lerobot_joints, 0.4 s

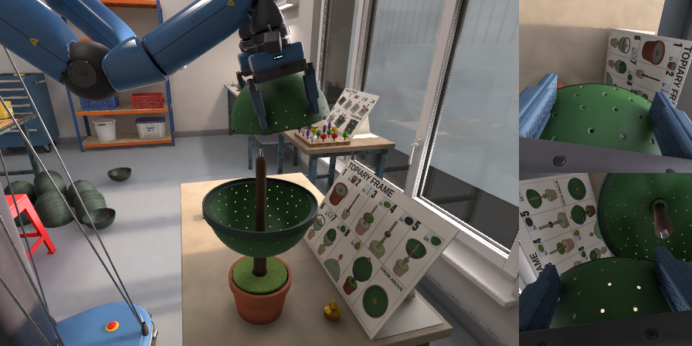R joints -5 42 79 -4 -107 -91, 698 -171 475, 26 -4 -96, -96 -9 -26, 94. L joints -19 44 75 -10 -108 -69, 676 48 471, 24 10 -97, 96 9 25, 94. Torso joints 833. Base. Camera 600 -749 595, 7 92 -39, 100 -7 1
{"right_j1.pos": -5.5, "right_j2.pos": 42.4, "right_j3.pos": 79.4, "right_j4.pos": -3.9, "right_j5.pos": -106.8, "right_j6.pos": -90.9, "right_grip.pos": 100, "left_j1.pos": -19.3, "left_j2.pos": 44.1, "left_j3.pos": 75.4, "left_j4.pos": -10.4, "left_j5.pos": -107.6, "left_j6.pos": -69.3, "left_grip.pos": 100, "t1.pos": 833.2, "forward.pos": 0.0, "left.pos": 0.0, "turn_left.pos": 0.0}

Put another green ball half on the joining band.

{"right_j1.pos": 3.3, "right_j2.pos": 43.1, "right_j3.pos": 79.4, "right_j4.pos": 2.5, "right_j5.pos": -107.2, "right_j6.pos": -105.0, "right_grip.pos": 100, "left_j1.pos": -28.8, "left_j2.pos": 47.9, "left_j3.pos": 70.0, "left_j4.pos": -12.5, "left_j5.pos": -107.2, "left_j6.pos": -52.1, "left_grip.pos": 100, "t1.pos": 833.1, "forward.pos": 0.0, "left.pos": 0.2, "turn_left.pos": 0.0}
